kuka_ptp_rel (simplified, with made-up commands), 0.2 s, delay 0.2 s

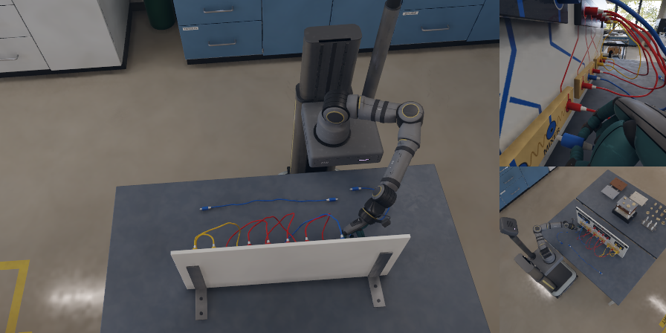R joints -73 78 -79 108 49 28 98, 568 -16 81, 67 -4 -74, -6 -100 0, 3, tips 14 26 91, 16 46 92, 5 38 53. Torso joints 572. Base. Camera 1158 -350 1574, -54 1 -84, 6 100 -3

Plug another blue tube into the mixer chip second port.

PTP_REL {A1 0.16, A2 0.08, A3 0.07, A4 -0.20, A5 0.00, A6 0.01, A7 0.06}
GRIP(0.0)
